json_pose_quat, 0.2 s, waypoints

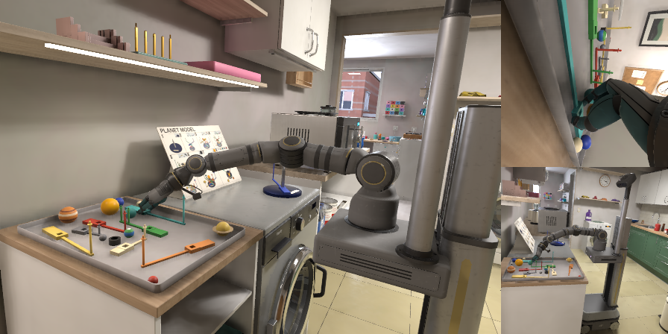R 706 260 16, 68 0 -73, 0 100 0, 13, tips 13 22 104, 13 58 105, 6 37 61. Base. Camera -21 922 348, 46 -87 -18, -88 -48 5
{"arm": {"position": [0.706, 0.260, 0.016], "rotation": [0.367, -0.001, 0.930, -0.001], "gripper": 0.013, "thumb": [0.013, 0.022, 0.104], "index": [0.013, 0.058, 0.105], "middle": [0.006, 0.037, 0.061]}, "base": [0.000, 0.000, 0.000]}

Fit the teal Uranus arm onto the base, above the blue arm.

{"arm": {"gripper": 0.000, "thumb": [0.015, 0.038, 0.100], "index": [0.015, 0.042, 0.100], "middle": [0.006, 0.037, 0.058]}}
